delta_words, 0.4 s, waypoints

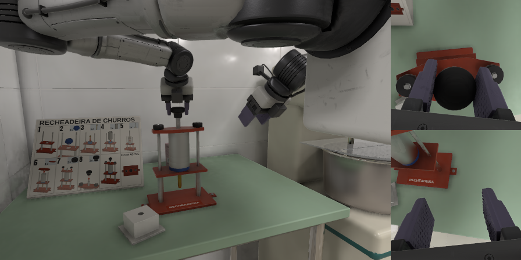R 166 68 648, -39 70 59, 83 0 55, 60. L -58 44 735, -4 82 56, 100 0 7, 45. Base. Camera 1174, 0 15 99, 100 1 0

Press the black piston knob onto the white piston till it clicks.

R right 1 near 2 tipaway 0 L down 2 near 2 tipnear 1 close 13
